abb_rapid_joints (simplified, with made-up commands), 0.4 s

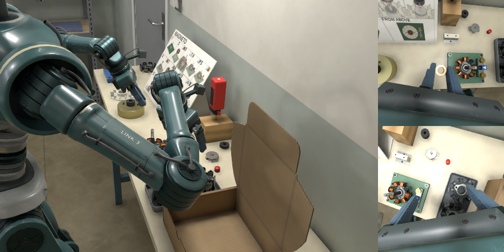R joints 46 50 -53 129 -127 93 49, 417 -178 149, 36 10 -93, 26 -97 0, 110. L joints 61 44 -72 128 -131 82 51, 426 99 156, 44 -22 -87, -46 -89 -1, 24. Torso joints 473. Base. Camera -123 -945 720, 51 71 -49, 82 -57 3
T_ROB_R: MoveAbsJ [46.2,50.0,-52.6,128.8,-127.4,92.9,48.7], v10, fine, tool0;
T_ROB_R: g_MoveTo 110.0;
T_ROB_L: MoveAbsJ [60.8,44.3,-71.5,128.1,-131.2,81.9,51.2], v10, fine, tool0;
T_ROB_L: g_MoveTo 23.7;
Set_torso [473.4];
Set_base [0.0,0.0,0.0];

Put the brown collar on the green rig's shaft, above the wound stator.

T_ROB_R: MoveAbsJ [46.2,50.0,-52.7,128.8,-127.5,92.9,48.7], v10, fine, tool0;
T_ROB_L: MoveAbsJ [62.0,32.2,-76.5,123.2,-132.0,79.8,45.2], v300, fine, tool0;
T_ROB_L: g_MoveTo 12.9;
Set_base [-0.2,-0.2,0.0];
